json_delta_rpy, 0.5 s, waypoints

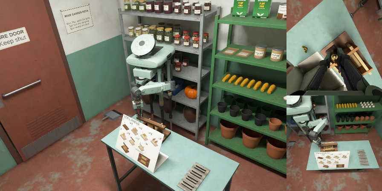R 605 169 964, 0 0 -100, -68 73 0, 17. Base. Camera 1846 1038 2105, -71 -46 -53, -49 87 -10

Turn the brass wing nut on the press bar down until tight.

{"arm": {"position": {"x": -0.3, "y": 0.9, "z": -0.1}, "rotation": {"roll": 0.0, "pitch": 0.4, "yaw": -59.8}, "grip": 0.00}, "base": {"forward": 0.0, "left": 0.1, "turn_left": 0.0}}
